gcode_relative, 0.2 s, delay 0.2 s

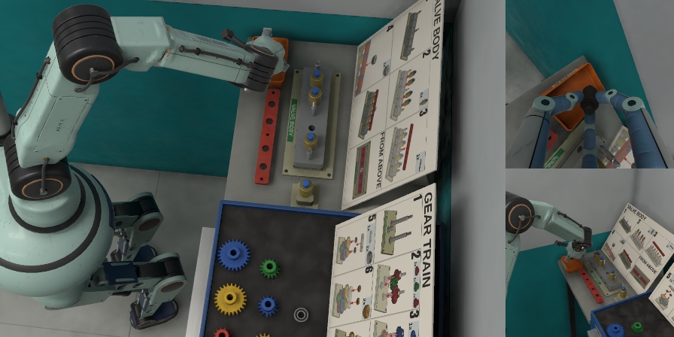R 511 92 75, 33 56 -76, 94 -10 33, 21, tips 0 -19 146, 16 9 146, -17 10 146. Base. Camera 170 -748 1458, 13 39 -91, 92 -40 -4

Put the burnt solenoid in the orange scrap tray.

G91 G1 X-0.2 Y0.2 Z-6.9 A0.0 B0.0 C0.0 S7.0
